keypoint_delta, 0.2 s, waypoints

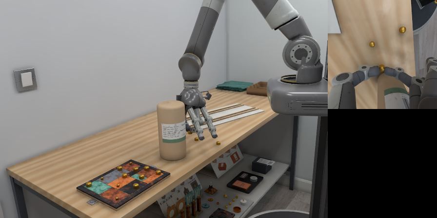R 83 447 1184, -6 99 -12, 50 -8 -86, 10, tips 0 -19 158, 30 117 163, 0 14 160, -30 117 163. Base. Camera 510, -2 28 96, 100 5 0

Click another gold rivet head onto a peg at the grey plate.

R502441492501500496496501503t500501499i500499501m500499499r500499501 B500500500
